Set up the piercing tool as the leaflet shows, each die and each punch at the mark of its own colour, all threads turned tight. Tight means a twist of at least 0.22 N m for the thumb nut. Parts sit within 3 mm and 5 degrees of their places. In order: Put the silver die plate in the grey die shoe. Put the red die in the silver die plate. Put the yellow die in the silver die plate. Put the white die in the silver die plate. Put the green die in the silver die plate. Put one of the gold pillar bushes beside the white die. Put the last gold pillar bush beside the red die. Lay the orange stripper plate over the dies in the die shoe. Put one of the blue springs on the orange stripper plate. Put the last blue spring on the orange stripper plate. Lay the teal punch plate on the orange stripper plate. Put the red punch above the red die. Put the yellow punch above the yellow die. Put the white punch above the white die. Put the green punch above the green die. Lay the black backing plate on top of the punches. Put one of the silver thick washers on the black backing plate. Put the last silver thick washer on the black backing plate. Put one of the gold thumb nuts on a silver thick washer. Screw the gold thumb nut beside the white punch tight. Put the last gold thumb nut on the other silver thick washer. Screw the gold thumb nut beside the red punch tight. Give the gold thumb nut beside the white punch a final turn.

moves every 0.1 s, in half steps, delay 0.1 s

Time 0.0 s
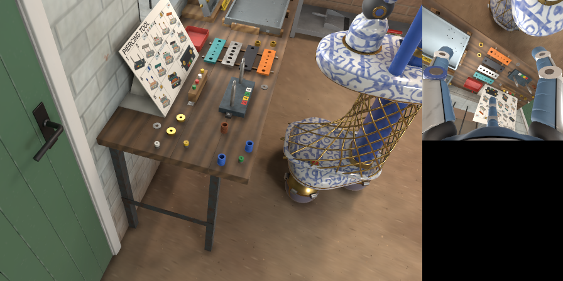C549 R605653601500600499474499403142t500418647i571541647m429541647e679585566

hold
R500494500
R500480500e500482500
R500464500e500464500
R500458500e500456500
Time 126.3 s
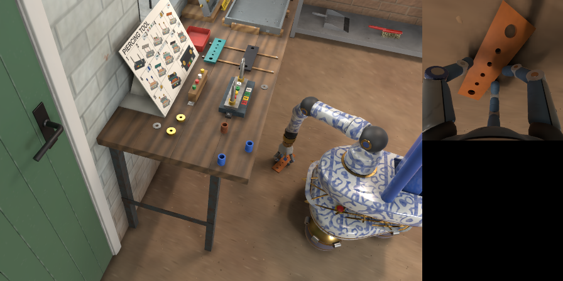C549 R638938590501600501425500566049t500453646i519517643m481517643e639799562

R500500500t500511498i496494498m502495499
R502502499t500501500i500499500m500499500
R502504499t500499500i501500500m499500500
Rt500498500i502501500m498501500
Rt500498500i503501500
Rt500498500i504501500m497502500
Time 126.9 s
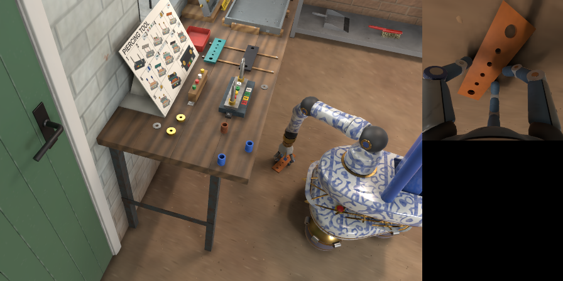C549 R639938590501600501425500566052t500451646i519518643m480518643e639798563

Rt500493500i514505502m486505502
Rt500492500i522508503m479507503
Rt500492500i519505503m484505503
Rt500499501i503497502m498498502
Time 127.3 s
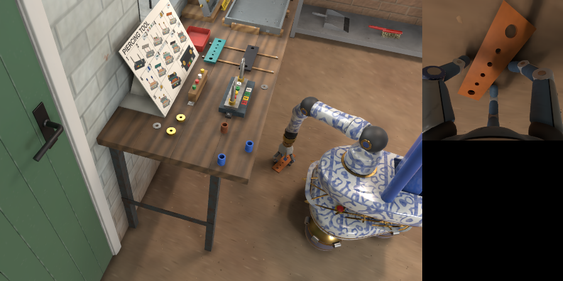C549 R639939590502600501425501566075t500445646i534523645m465523645e639799562

Rt500505500
Ri497496501
R501504497t500505500i496496500m504497500
Rt500505500
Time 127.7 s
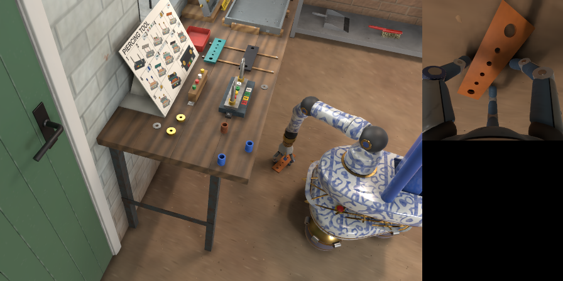C549 R638938590501600501425500566075t500449646i536522647m463521647e639798563

Rt500505500
Rt500500499i496496500m505497500
Rt500499500
hold
Ri496497500m505497500
Ri495497500
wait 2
Ri495497499m505497499
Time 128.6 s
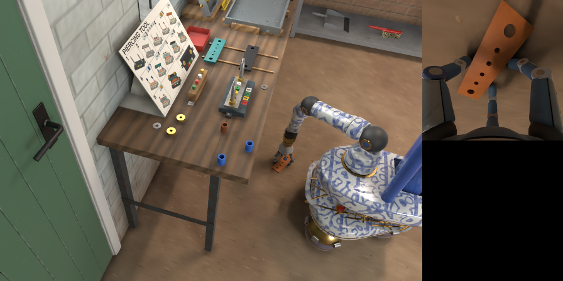C549 R638938590501600501425500566071t500449647i534520647m466520647e639798563

hold
Rm505497500
Ri500499500m505498500
hold
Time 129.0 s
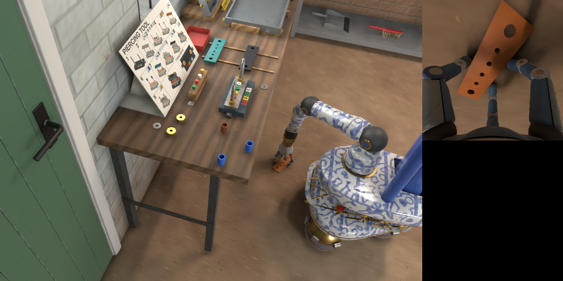C549 R638938590501600501425500566067t500449647i532519646m468519647e639798563

Rm504497500
Rm504497500
Rm505497500
hold
Rm505496500
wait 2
Rt500503500i496498499m505497498
Rt500507499i492495498m509494497
Rt500508500i491495498m510493497
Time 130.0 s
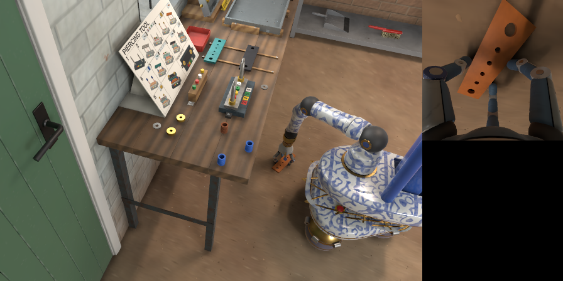C549 R639938590501600502425500566065t500450647i532519646m471518647e639798563

Rt500508499i491494498
hold
Rt500508499i497494499m505494498
Rm504493498
hold
Ri496495499m506494498
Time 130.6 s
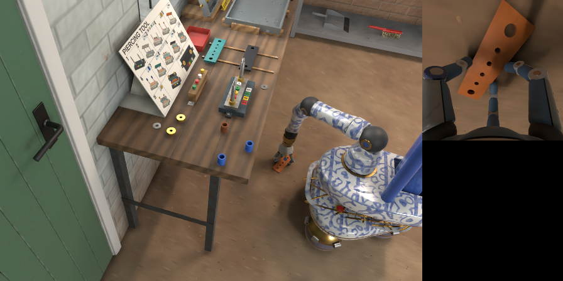C549 R639938590501600501425500566057t500452646i526517645m475517646e639799562

R500504500497500499500
R499506498497500497500
R499506498496500495500
R501506497496500495500
